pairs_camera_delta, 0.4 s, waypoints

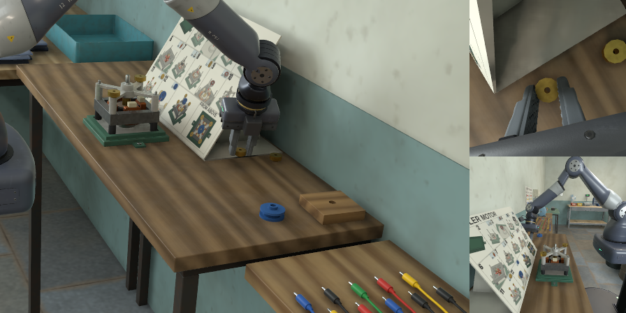R 13 -16 1625, -17 71 68, 97 1 23, 24. Camera 1442, 10 -92 -37

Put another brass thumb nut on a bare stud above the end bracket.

position x=-2 y=-76 z=-46 rotation rx=+0.2 ry=-0.2 rz=+0.4 grip=-24
